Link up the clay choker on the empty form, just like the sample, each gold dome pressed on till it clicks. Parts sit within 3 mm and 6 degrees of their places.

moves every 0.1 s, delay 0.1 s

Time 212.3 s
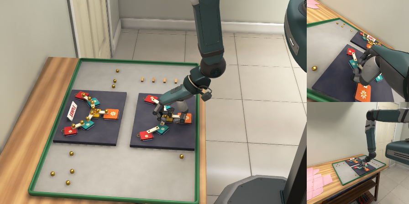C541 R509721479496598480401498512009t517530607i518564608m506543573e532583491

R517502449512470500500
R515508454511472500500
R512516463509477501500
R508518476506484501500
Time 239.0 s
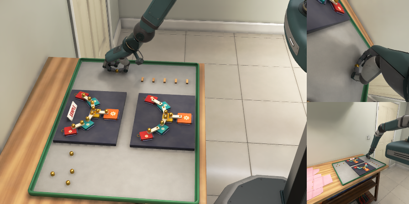C541 R460732566502598521401499513003t518534607i518559608m506543574e535608534

Rt500499499i500499499m500500498
Ri500500499m500500497
R500499500t500503499i500497499
R501489499m500500497
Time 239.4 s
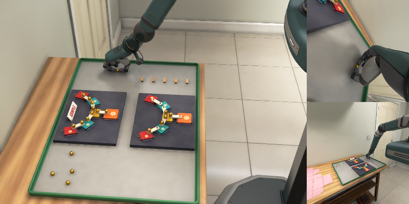C541 R460732566502598521401500513003t518533606i518558607m506544572e535608534

R504478495500499500500m500500497
R514473482500498500500
R525475469500496500500
R533482458500495500500
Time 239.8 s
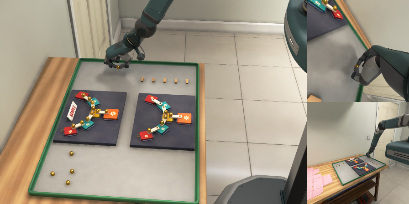C541 R463725563502598522401499511002t518533606i518557608m506544569e535599533

R536490453500494499500m500500499
R538496451500494499500
R538499451500493499500
R538501451500493500500
